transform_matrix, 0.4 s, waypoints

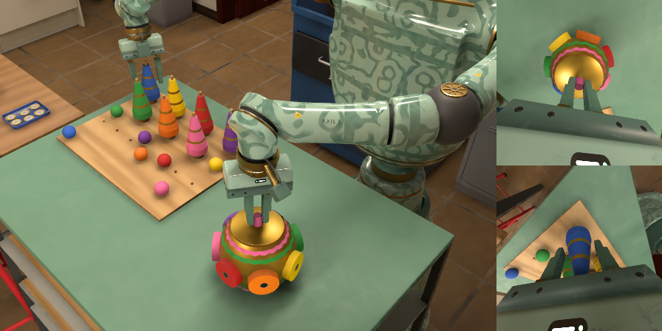R 343 -600 932, 11 23 -97, -90 44 1, 56. L 572 23 1016, 1 -1 -100, 81 -59 1, 17. Base. Camera 1050 468 1700, -54 -53 -65, -69 72 -2
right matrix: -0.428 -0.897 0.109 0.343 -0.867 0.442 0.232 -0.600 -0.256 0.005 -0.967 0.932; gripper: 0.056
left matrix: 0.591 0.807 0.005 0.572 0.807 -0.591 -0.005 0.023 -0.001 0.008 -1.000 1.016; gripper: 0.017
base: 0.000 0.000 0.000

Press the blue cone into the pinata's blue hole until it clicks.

right matrix: -0.429 -0.897 0.109 0.345 -0.867 0.442 0.228 -0.600 -0.252 0.003 -0.968 0.922; gripper: 0.050
left matrix: 0.588 0.809 0.006 0.572 0.809 -0.588 -0.002 0.023 0.002 0.006 -1.000 1.009; gripper: 0.000
base: 0.001 0.000 -0.001
